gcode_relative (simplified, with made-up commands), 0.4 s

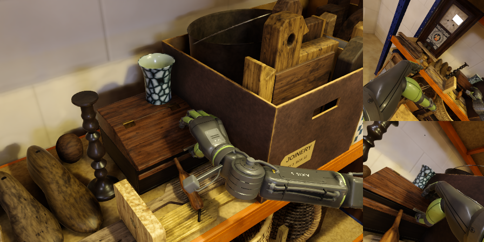R 543 -582 109, 46 -62 -64, 36 -53 77, 50, tips 15 15 124, 21 79 126, 4 79 125, -12 80 122, -27 82 109. L 484 93 210, 6 -95 -31, -99 -10 10, 96, tips 15 12 123, 21 -106 124, 4 -106 125, -13 -107 122, -28 -104 102. Camera 425 80 630, 16 -80 -57, -98 -19 -2

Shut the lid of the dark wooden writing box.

T1 G91 G1 X-4.3 Y3.8 Z-3.8 A0.0 B0.0 C0.0 S49.2
